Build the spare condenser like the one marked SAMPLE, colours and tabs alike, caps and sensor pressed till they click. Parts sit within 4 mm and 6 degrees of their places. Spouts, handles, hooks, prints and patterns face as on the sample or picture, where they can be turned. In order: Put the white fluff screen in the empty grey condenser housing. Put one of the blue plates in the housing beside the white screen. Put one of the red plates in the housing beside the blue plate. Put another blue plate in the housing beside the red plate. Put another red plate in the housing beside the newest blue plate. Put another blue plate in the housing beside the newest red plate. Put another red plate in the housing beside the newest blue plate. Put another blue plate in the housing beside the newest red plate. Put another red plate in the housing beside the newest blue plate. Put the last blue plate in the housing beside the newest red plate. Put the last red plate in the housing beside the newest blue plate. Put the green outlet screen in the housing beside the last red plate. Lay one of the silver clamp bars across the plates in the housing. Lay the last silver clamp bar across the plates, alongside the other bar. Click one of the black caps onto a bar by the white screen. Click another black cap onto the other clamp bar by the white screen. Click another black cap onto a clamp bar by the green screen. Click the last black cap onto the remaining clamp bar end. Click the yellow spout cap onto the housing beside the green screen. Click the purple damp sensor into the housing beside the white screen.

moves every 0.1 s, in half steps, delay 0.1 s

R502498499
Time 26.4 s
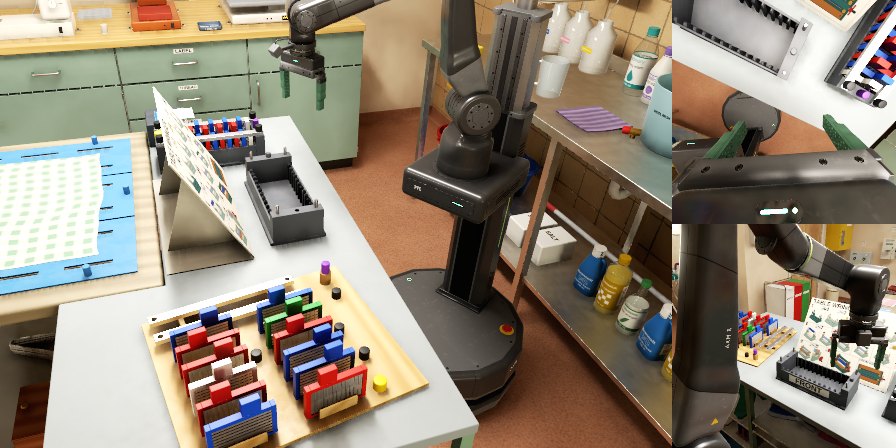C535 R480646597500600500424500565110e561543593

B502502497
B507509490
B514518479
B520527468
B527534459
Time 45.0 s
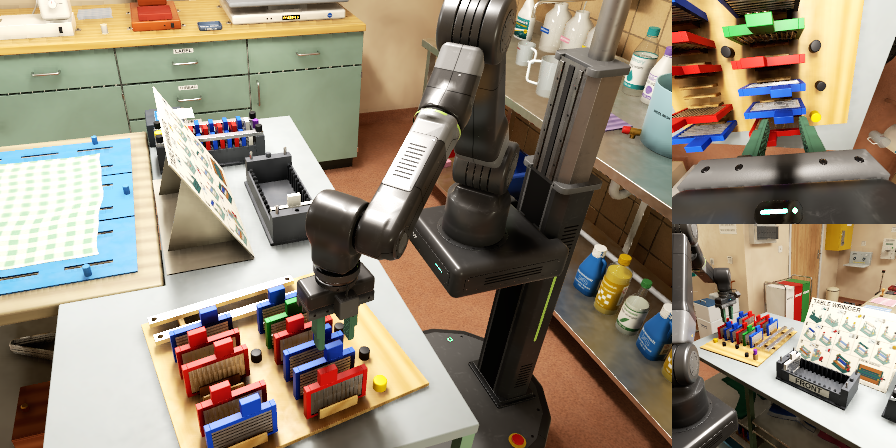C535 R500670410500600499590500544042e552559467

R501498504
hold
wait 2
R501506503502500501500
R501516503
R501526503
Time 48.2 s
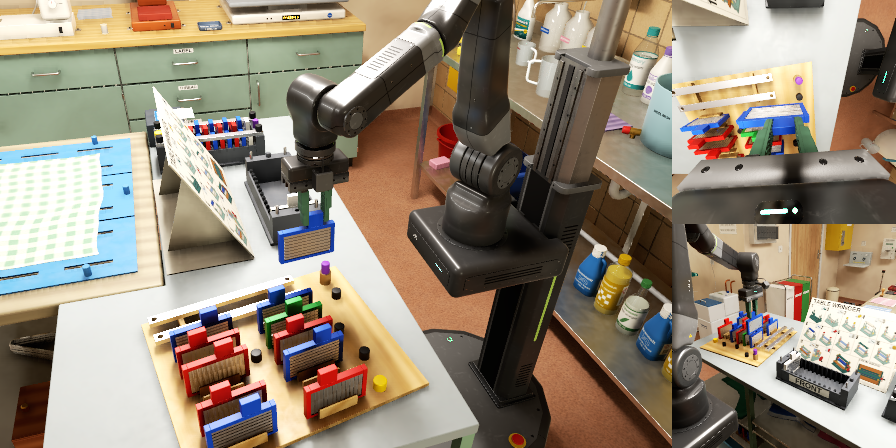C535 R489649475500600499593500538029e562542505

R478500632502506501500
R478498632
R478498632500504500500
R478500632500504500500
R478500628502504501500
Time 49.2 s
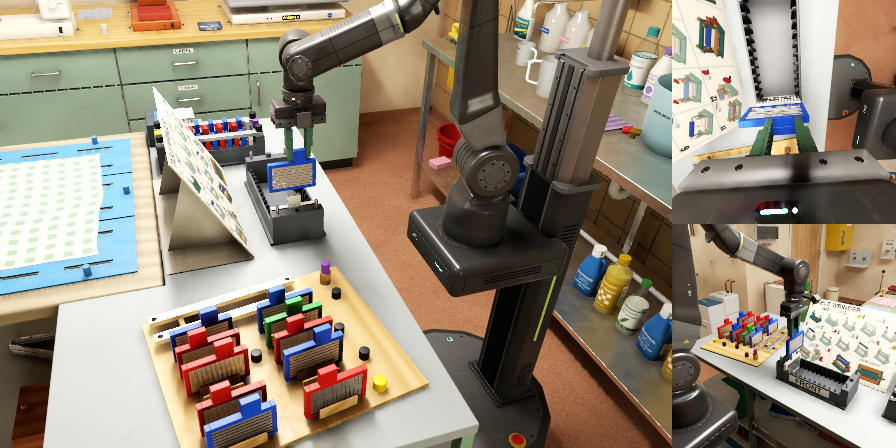C535 R480649530500600499595500532029e559541520

hold
hold
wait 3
R503500497
hold
hold
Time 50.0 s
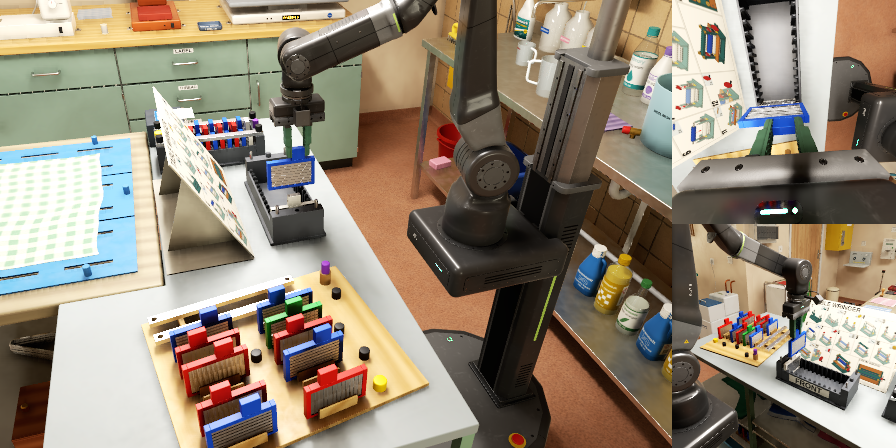C535 R480649530500600500595500532029e558541520

hold
R500506500
R500516500
R502538501
R502558501
R502570501
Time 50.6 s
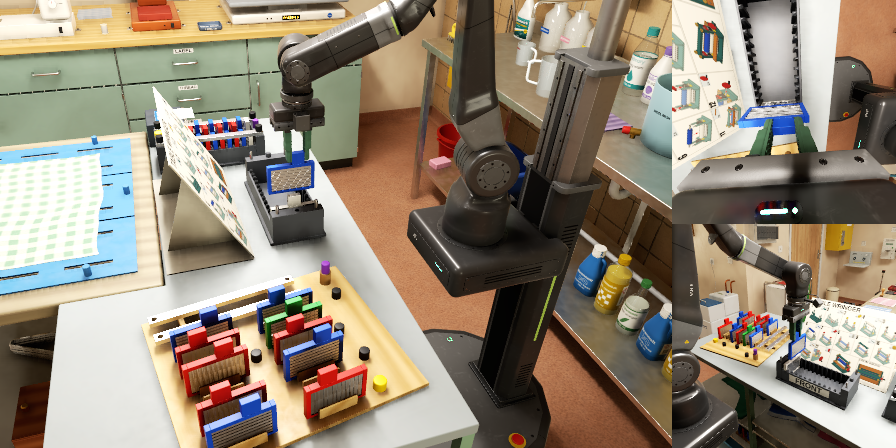C535 R480657530500600500595500532029e553543519

R503572499
R503566499
R501556498
R502542501
R502530501
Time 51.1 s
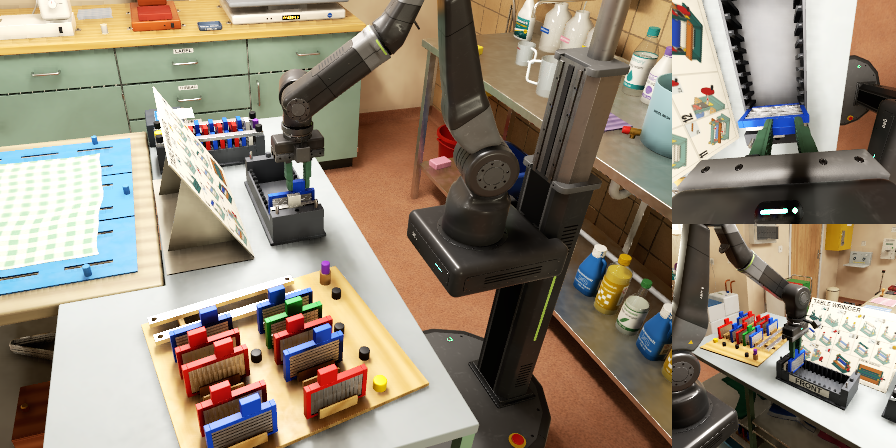C535 R480673530500600500595500532029e542547519

R502516501
R503506499
hold
hold
R502500501500500500513
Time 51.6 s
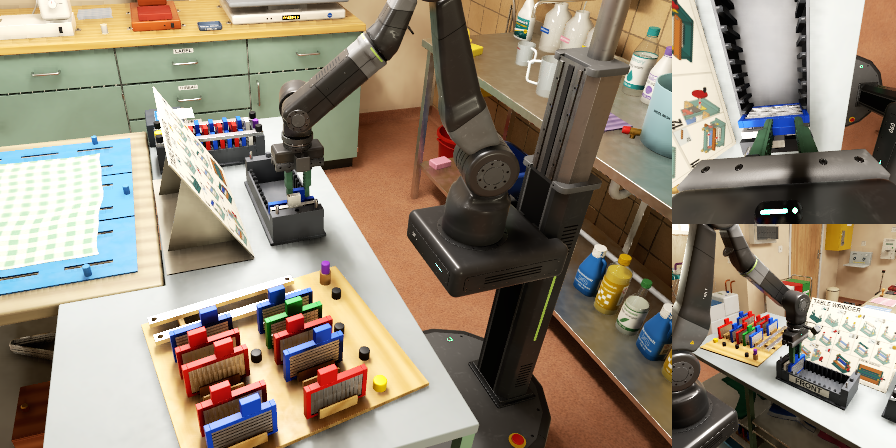C535 R480676530500600500595500532029e540548518

hold
hold
hold
hold
hold
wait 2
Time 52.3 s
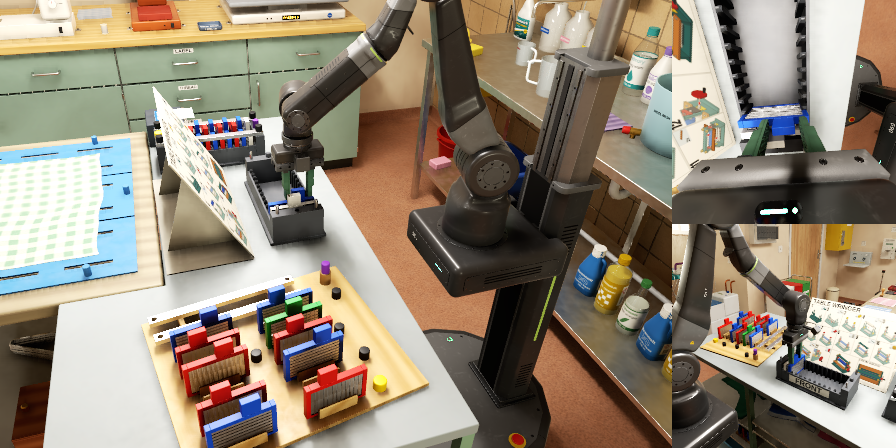C535 R480676530500600500595500532042e540548518

R503492499
R503478499
R501466496
R503460491
R505468472
R508484446
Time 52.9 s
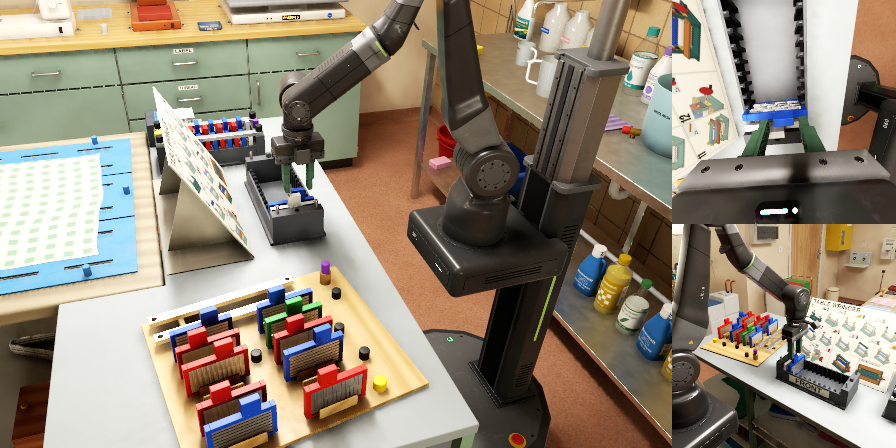C535 R480669529500600500595500532042e546545518

R511494417500498500500
R514498395
R518500379500498500500
R520500374500496500500
R518500371498496499500
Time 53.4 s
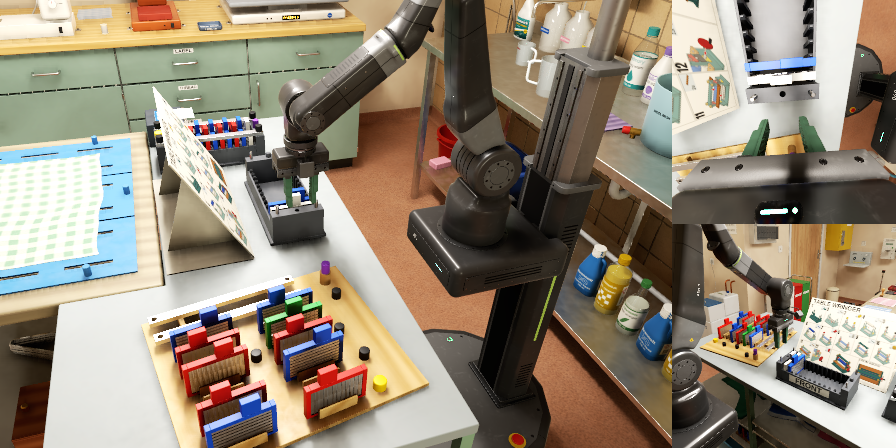C535 R484668503500600501594500534042e550545508

R518500371498496499500
R518500371498494499500
R518498371498494499500
R518500371498494499500
R518500371497494501500
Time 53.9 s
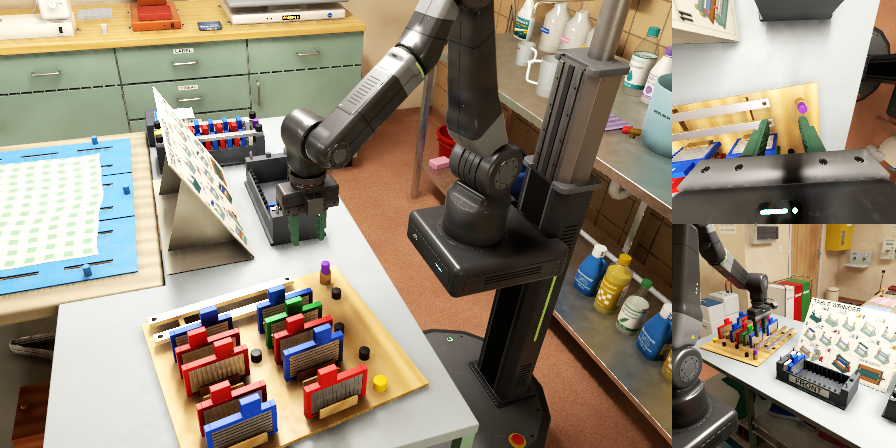C535 R488668468500600501592500538042e551547494

R518500371498494499500
R518498371498496499500
R517500370498496499500
R518500371498496499500
R518500373498496499500
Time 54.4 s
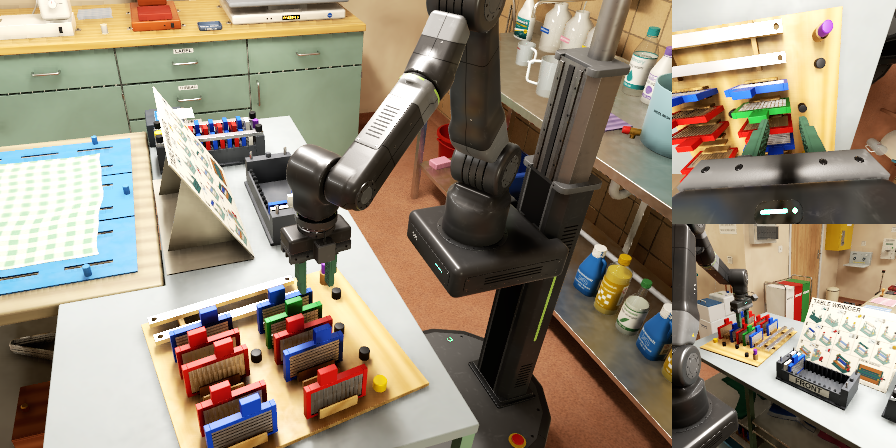C535 R493668433500600501590500543042e550554477

R517500375
R516502383497498501500
R515504400
R511506424500498500500
R507506449
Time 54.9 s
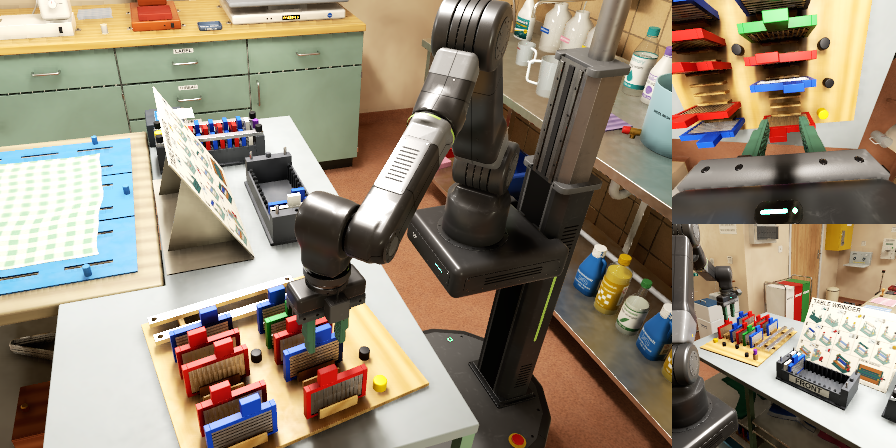C535 R497669401500600501590500545042e550564461

R505504474
R503500492
hold
hold
hold
hold
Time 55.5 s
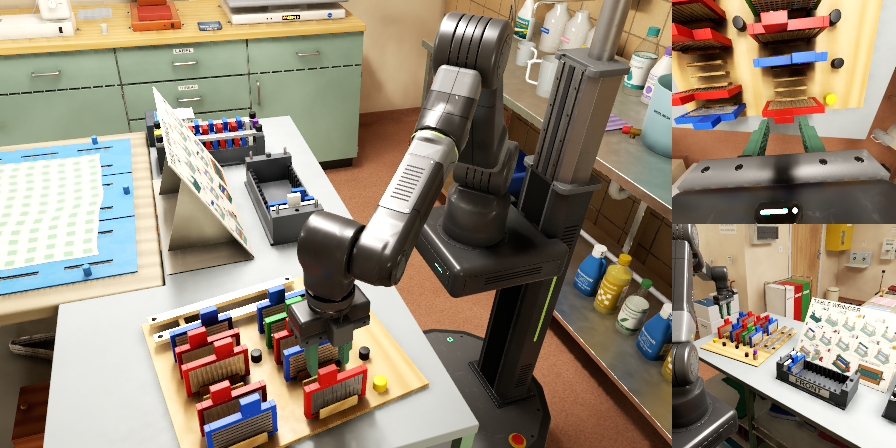C535 R498670397500600500589500545042e550566459

R501498504
R500498506
hold
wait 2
R503506503
R504514501
